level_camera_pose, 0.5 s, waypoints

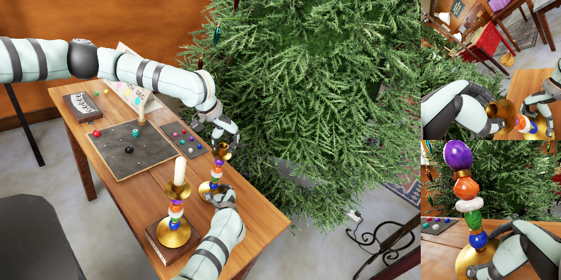R 112 646 501, -50 60 63, 77 -2 63, 38, tips 21 4 104, 18 74 106, 5 37 61. L 103 450 509, -1 100 0, -99 -1 -15, 24, tips 13 -22 104, 20 -59 105, 5 -59 105. Base. Camera 662, 10 64 76, 99 -15 0
R528662375450560563577498563038t500500500i500500500m500500500 L526613377499600500401499485024t500500500i500500500m500500500 B500500500

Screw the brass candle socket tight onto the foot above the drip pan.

R528664375450561561577500564035t492503500i495499500m500500499 L527613378499600500432499573024t500501499
